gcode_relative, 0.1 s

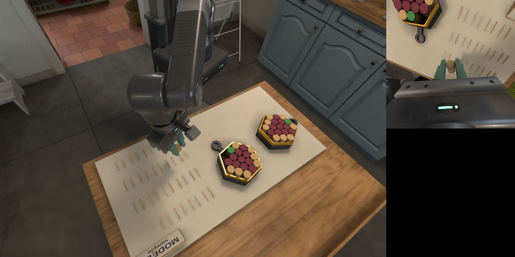R 374 -492 118, 18 13 -97, 14 -98 -11, 22. Base. Camera 565 -695 632, -32 45 -83, 77 63 4

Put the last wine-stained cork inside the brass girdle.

G91 G1 X11.3 Y13.7 Z4.6 A0.1 B-3.8 C1.8 S0.4
